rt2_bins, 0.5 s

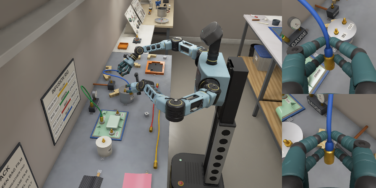R 673 -221 1064, 57 56 -60, 73 -68 7, 3, tips 19 -9 132, 19 10 132, -19 16 130, -19 -15 130. L 553 38 1099, 56 -63 -55, -80 -58 -15, 2, tips 18 7 131, 19 -12 132, -19 -15 131, -19 15 130. Base. Camera 319 1348 1986, 10 -81 -57, -99 -13 0

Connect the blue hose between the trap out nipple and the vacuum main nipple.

0 166 116 122 173 86 91 255 128 128 128 128 128 128 128 128 128 128 128 128 151 52 125 78 97 97 255 128 128 128 128 128 128 128 128 128 128 128 128 128 128 128
